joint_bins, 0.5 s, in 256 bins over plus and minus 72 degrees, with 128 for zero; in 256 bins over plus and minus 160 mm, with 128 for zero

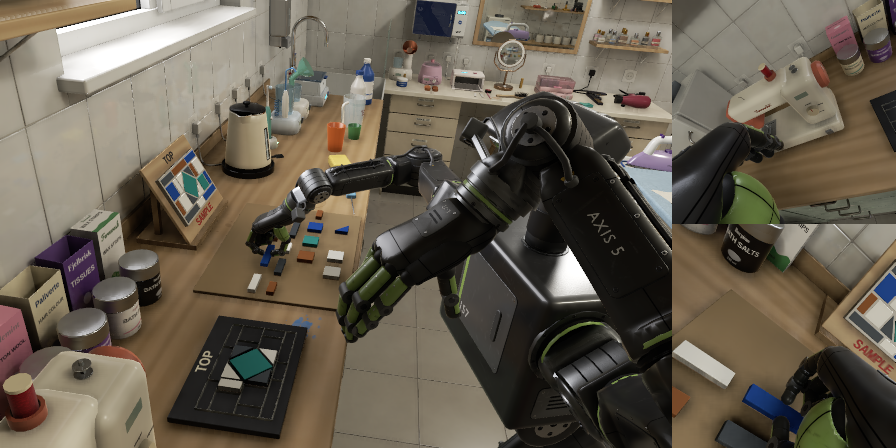R joints 114 100 -118 117 60 -59 44, 397 -480 34, 0 0 -100, 95 -31 0, 5, tips 18 32 107, 19 60 109, 6 45 64, -10 43 57, -22 41 52. L joints 144 51 -80 116 110 -105 69, 314 183 384, 0 0 -100, -100 0 0, 96, tips 15 12 123, 21 -106 124, 4 -106 125, -13 -107 122, -28 -104 102. Torso joints 388. Base. Camera 490 589 725, -21 -85 -48, -98 19 7

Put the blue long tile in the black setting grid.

123 109 133 155 117 108 171 0 128 128 128 128 128 128 128 128 128 128 128 128 128 128 128 128 128 128 128 128 128 128 255 128 128 128 128 128 128 128 128 128 128 128 128 128 128 128 128 128 128 128
